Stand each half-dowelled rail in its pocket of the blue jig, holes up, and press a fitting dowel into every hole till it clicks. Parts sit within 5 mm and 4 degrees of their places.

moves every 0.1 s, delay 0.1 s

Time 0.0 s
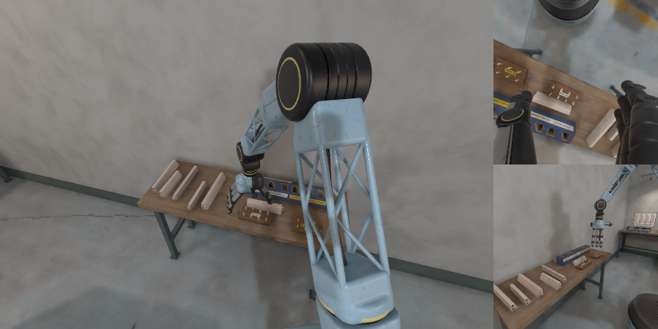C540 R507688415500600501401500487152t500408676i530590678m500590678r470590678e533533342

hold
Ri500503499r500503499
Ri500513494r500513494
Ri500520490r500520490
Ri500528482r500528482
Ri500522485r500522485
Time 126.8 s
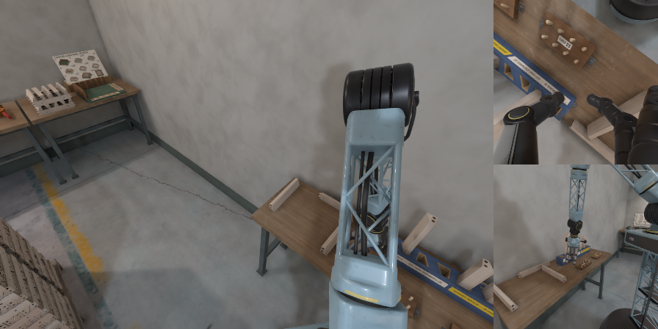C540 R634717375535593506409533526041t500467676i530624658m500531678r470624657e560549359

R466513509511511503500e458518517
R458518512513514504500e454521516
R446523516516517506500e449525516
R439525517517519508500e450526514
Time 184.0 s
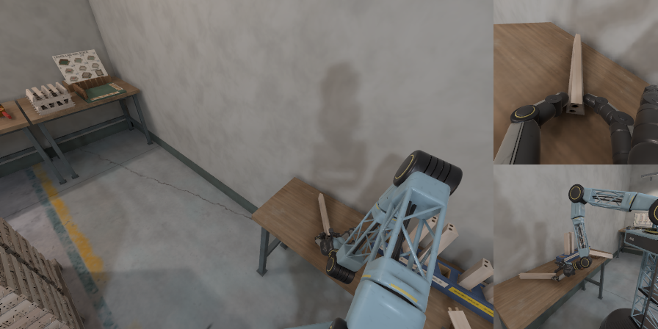C540 R608748413520548585597478490024t500475676i530621660m500523679r470625657e624604363

Rt500511496i500494504m500483494
Ri500492506m500484494r500492506
Rt500511496i500492506m500483494r500492506
Ri500492505r500492506
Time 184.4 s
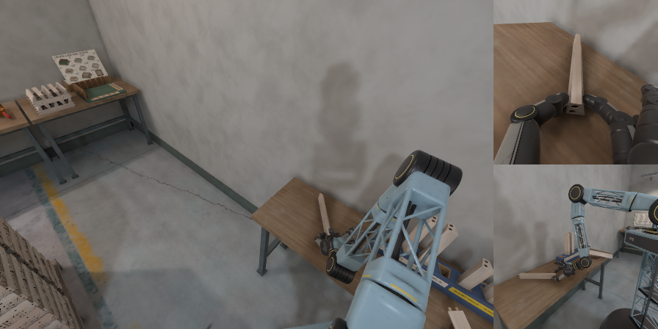C540 R608748413520548585597477490022t500476676i530615665m500522678r470616664e624604363

Ri500492505r500492505
Ri500492505r500492505
Ri500492505r500492505
Ri500492505r500492505
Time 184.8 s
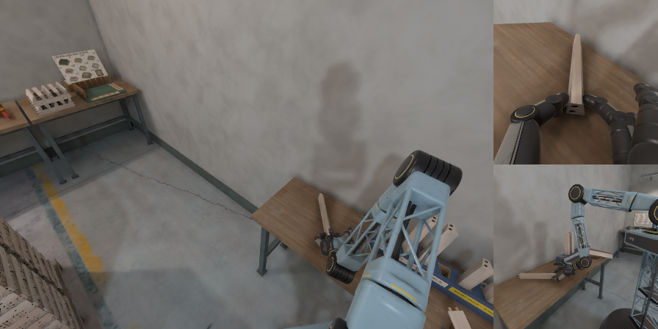C540 R608748413520548585597477490022t500477676i530605671m500522678r470606671e624604363

Ri500492504r500492505
hold
Ri500495502
hold
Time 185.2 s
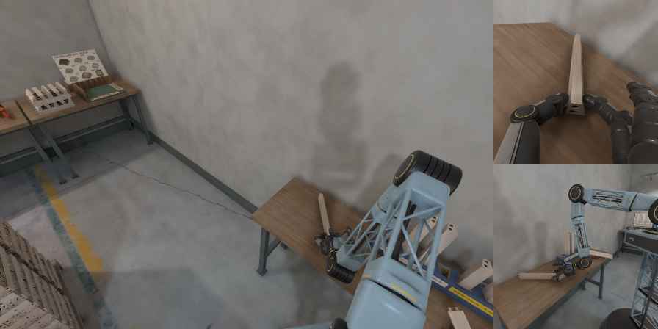C540 R608748413520548585597477490022t500477676i530597675m500522678r470599675e624604363

R500498499499500500500i500497501
R500497500
R499496500498500500500
R499494501497500500500
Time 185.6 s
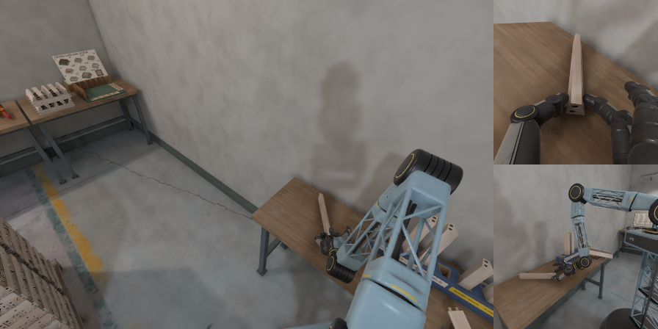C540 R608747413520549585597477490022t500477676i530594676m500521678r470598675e623603363

R500487501495500500500
R500480502492500501500
R501474503489499501500
R501470504487499501500
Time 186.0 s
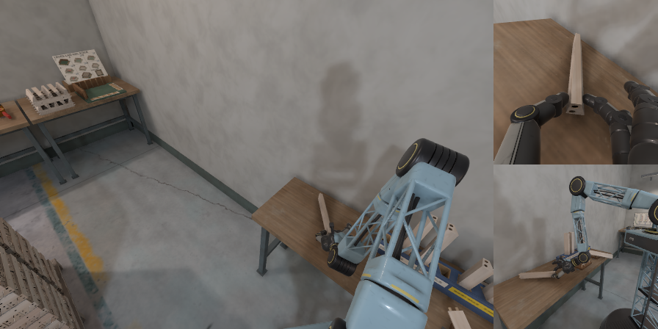C540 R608741413520558579597477493022t500477676i530594676m500521678r470598675e619588361

R501467505486500501500e480438481
R500465506485500502500
R501464506483500502500
R501463508482500501500
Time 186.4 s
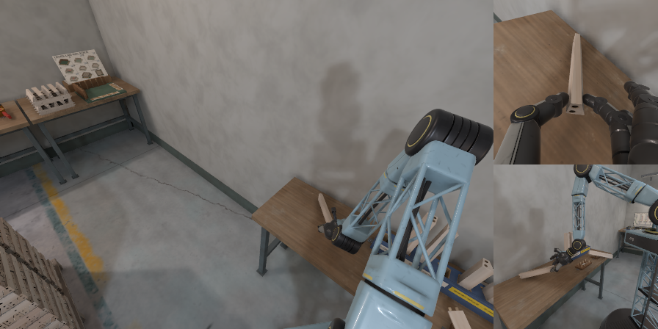C540 R608728415518573566598478497022t500477676i530594676m500521678r470598675e609564353

R500463510482500501500
R501463511481500502500
R502465511481500502500
R502468512483500501500
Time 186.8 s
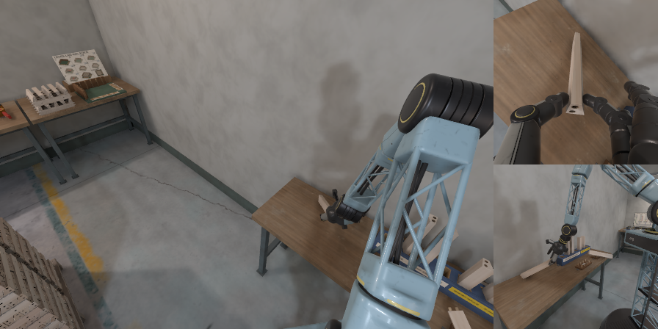C540 R608715418516586549598481502022t500477676i530594676m500521678r470598675e596549348

R501472512485500501500
R501473513485500501500
R502471515483500501500e452495509
R502470517481500501500
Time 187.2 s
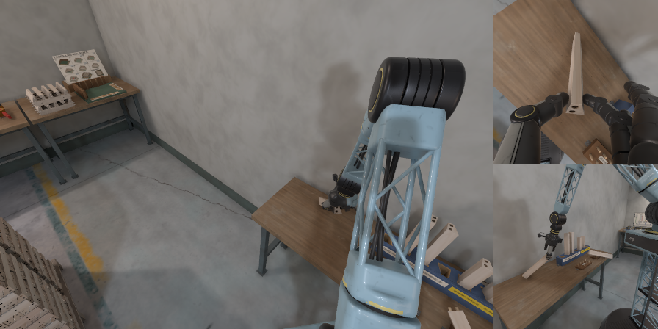C540 R608702423513595527599485506022t500477676i530594676m500521678r470598675e571540349

R504472518480500501500
R504475519479500501500
R503478520479500501500
R503481520481499501500
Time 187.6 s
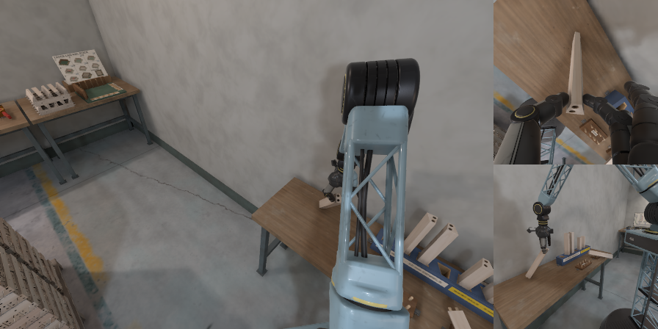C540 R609693429511599503599489509022t500477676i530594676m500521678r470598675e564542353

R503485518485499501500
R503488516489499502500
R503490517493499503500
R503492518497499504500
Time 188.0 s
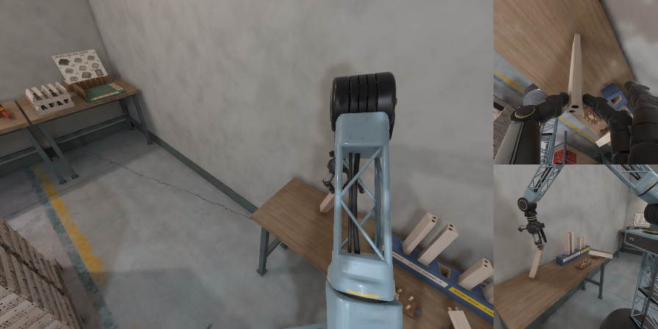C540 R610687435508598484599494512022t500477676i530594676m500521678r470598675e562551361

R503495516499500503500
R502495511500500503500
R501495505
R500493501
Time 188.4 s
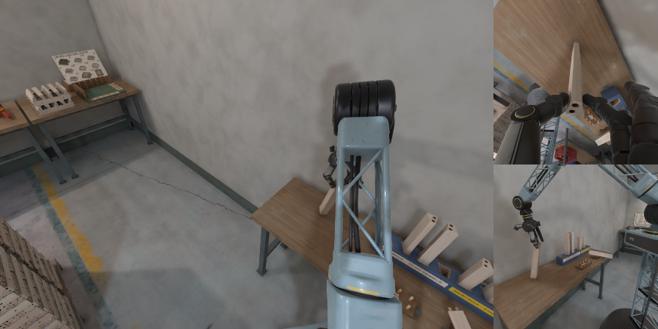C540 R611684441504598482599499513021t500477676i530594676m500521678r470598675e566556364

R500491500
R500490500
R500492500
R500494500
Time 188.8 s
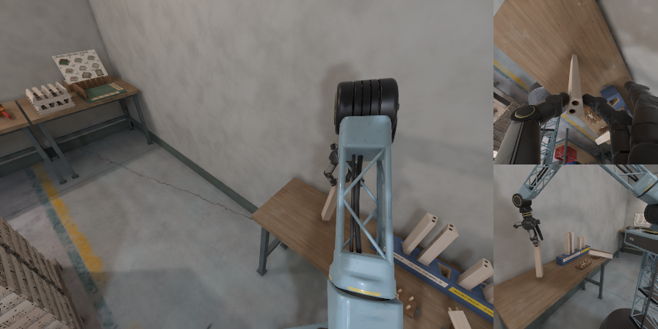C540 R611681441504598483599498513021t500477676i530594676m500521678r470598675e566554363

hold
R500498500
hold
hold
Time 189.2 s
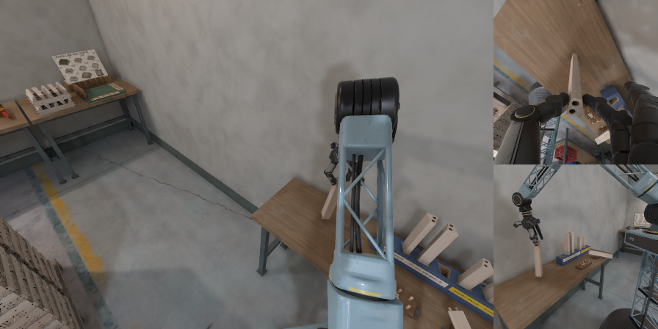C540 R611680441504598483599499513021t500477676i530594676m500521678r470598675e566554363

R500497500t500512496m500481493r500500499
R500495500t500514495m500479492
R500492500
R500489500r500497501
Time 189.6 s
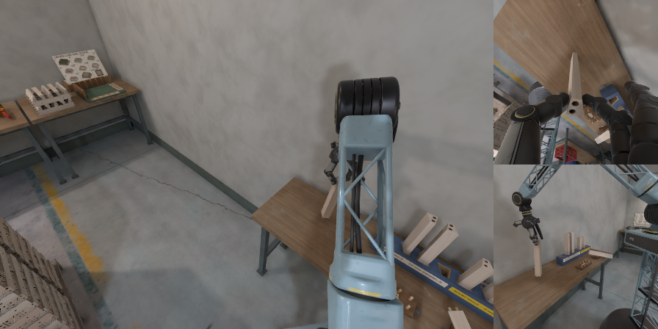C540 R611679441504598483599499513020t500477676i530594676m500521678r470598675e566553363

R501487499t500514495m500479491
R502487498
R505489496500502500500
R509490494500503500500
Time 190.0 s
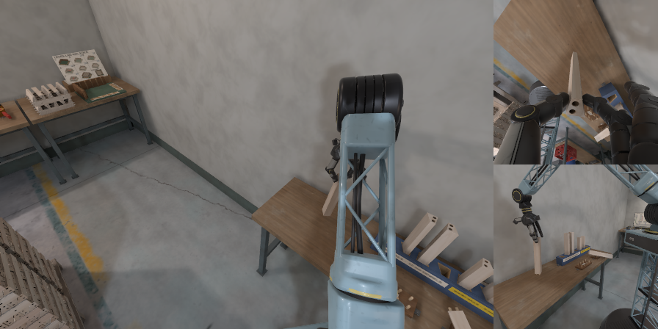C540 R612674440504598483599498512020t500477676i530594676m500521678r470595676e566551361

R514491490499505500500
R519491486499506500500
R525490481500508500500
R530488478500510500500
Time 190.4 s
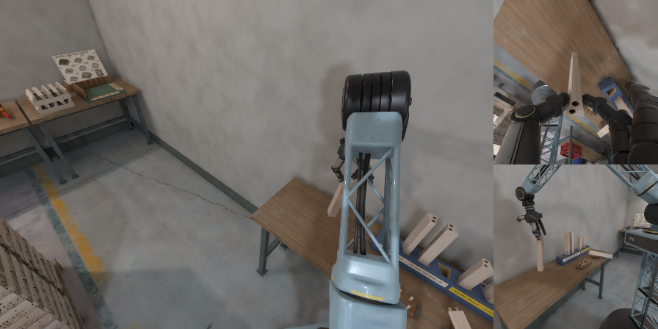C540 R619671435502598482600498504020t500477676i530594676m500521678r470595676e569548358

R533487475499511499500
R535487474499511499500
R536487473499512499500
R537487472499512500500
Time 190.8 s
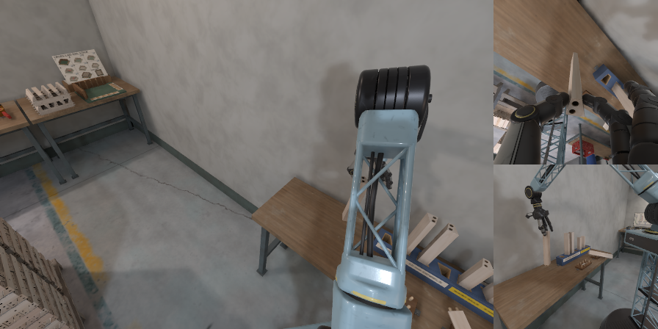C540 R633666424500598481599497488020t500477676i530594676m500521678r470595676e574545354

R537487473499512500500
R537487474499512499500
R536487473499512499500
R536489473499512499500
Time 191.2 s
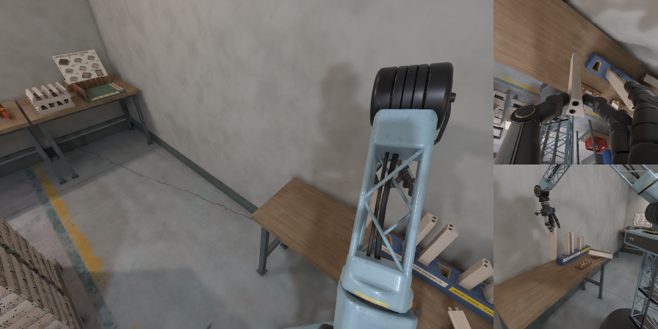C540 R648661413497598480595497470020t500477676i530594676m500521678r470595676e580543350

R535492474498511499500
R534494475498511499500
R528497479499509499500
R524499482499508499500
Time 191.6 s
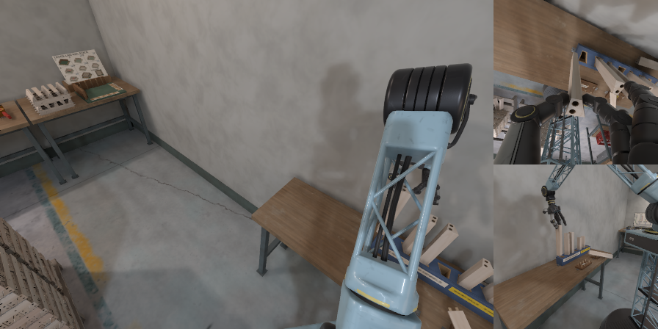C540 R661659403495598479590495456020t500477676i530594676m500521678r470595676e586544348

R518501486499506499500
R514502490499504500500
R508501494500502500500
R504500496500502499500
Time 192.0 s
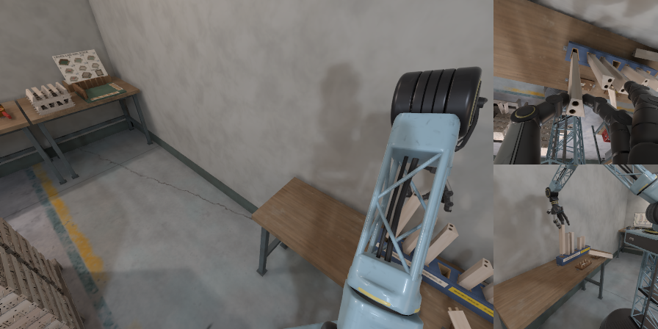C540 R667659399494598479587495451020t500477676i530594676m500521678r470595676e589545348

hold
hold
hold
R500500501
